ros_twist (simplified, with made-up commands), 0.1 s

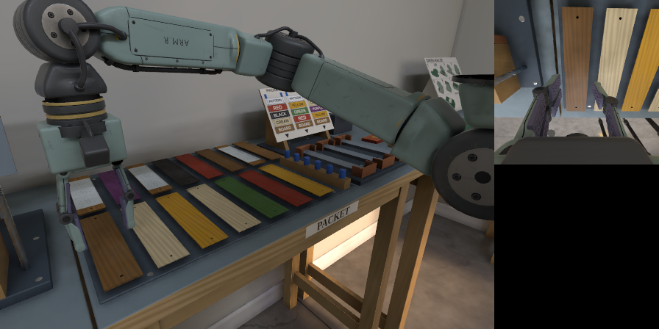R 539 406 46, 0 0 -100, 2 -100 0, 53. Base. Camera 151 440 260, 75 -55 -36, -59 -80 -1

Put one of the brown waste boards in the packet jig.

twist: {linear: {x: 0.003, y: 0.001, z: -0.008}, angular: {x: 0.00, y: 0.00, z: 0.00}}
gripper: {position: 0.053}
cmd_vel: {linear: {x: 0.000, y: 0.000}, angular: {z: 0.00}}
